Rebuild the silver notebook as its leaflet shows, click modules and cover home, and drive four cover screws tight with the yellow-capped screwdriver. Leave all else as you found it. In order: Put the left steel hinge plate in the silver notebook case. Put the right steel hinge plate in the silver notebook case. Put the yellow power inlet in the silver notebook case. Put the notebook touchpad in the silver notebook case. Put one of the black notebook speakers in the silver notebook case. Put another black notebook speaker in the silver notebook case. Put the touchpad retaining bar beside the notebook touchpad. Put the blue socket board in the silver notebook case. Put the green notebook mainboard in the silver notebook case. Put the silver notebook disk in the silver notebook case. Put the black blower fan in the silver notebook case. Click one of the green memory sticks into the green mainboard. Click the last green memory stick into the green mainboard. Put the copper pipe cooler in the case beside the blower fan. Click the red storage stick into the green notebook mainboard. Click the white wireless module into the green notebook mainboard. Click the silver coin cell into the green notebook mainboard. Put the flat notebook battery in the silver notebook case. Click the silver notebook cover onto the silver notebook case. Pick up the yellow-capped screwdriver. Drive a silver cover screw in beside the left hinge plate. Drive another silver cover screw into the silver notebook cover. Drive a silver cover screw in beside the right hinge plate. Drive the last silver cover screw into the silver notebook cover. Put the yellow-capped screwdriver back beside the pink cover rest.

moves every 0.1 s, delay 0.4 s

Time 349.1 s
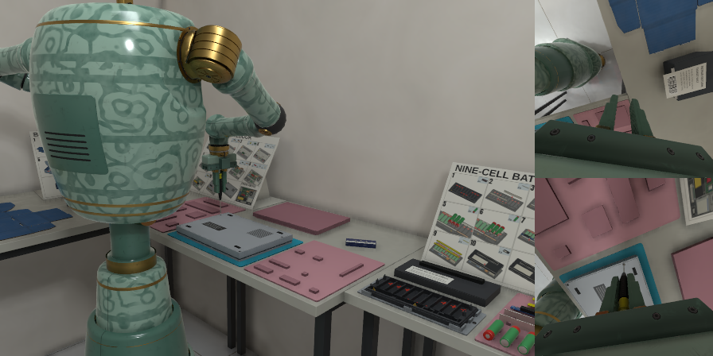C513 R459597621500600500572500570014e501528564 L353579622500600500475500597022e294492595

hold
hold
R499499499
R499500498
R499502498
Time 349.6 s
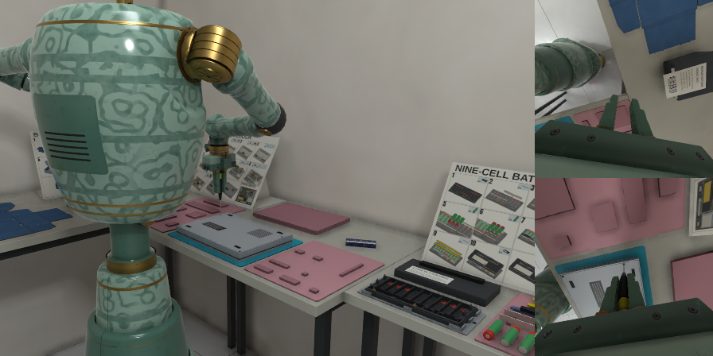C513 R459597621500600500570500572014e502528564 L353579622500600500475500597022e294492595

R500504499
hold
R500500500501500500500
hold
hold
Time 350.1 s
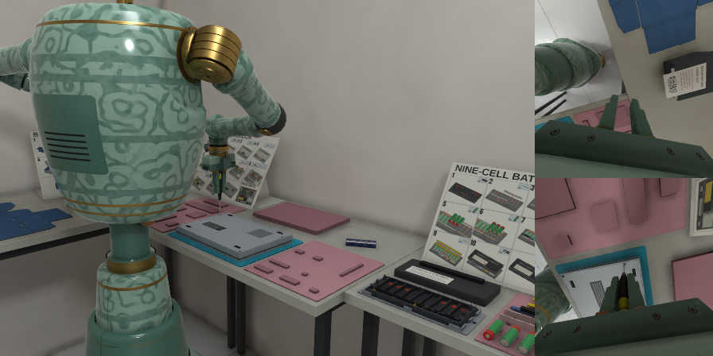C513 R459598620500600500570500572014e501529563 L353579622500600500475500597022e294492595

R500501500
hold
hold
hold
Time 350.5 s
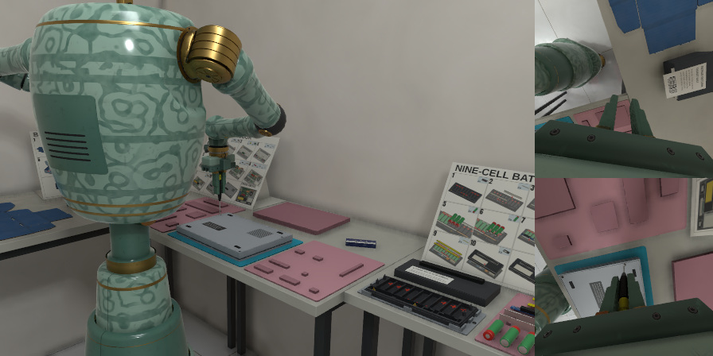C513 R459598620500600501570500572014e502529563 L353579622500600500475500597022e294492595

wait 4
R501499500
R502498501500500501500
hold
hold
